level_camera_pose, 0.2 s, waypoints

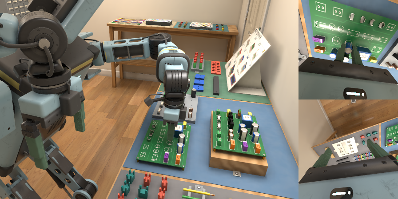R -166 305 385, 0 100 0, 33 0 94, 110. L 88 520 709, -1 100 0, 23 0 97, 21. Base. Camera 1423, 1 47 88, 100 -2 0
R459576346500600500533500594110 L522630427499600500523500597021 B500500500

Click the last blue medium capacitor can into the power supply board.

L522631427500600500523500597015
